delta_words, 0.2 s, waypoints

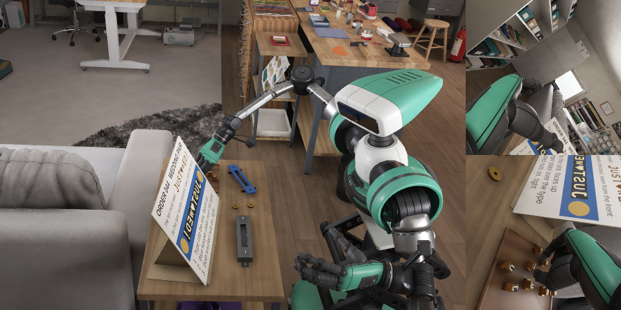R -56 971 1382, -42 90 14, -29 1 -96, 7, tips 15 31 124, 15 62 125, 6 44 74, -10 40 66, -21 39 59. L 220 652 676, -71 -11 69, 70 -1 71, 96, tips 15 12 123, 21 -106 124, 4 -106 125, -13 -107 122, -28 -104 102. Base. Camera 1029, 3 54 84, 100 -6 0

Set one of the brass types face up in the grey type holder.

R left 8 up 2 away 2 tipnear 3 tipright 12 open 1t500499500i500500499m500500500r500500499l500500500 L down 1 tipaway 0 B500500500
